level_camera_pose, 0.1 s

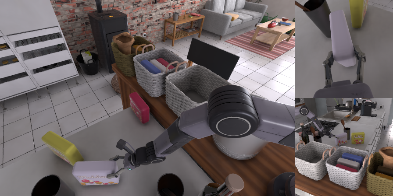R -141 583 230, -82 57 -2, -3 0 100, 48. Camera 1624, -1 69 73, 100 1 0
R465646308418557498497500600048

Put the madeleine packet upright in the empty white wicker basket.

R464645308414551497497500600038
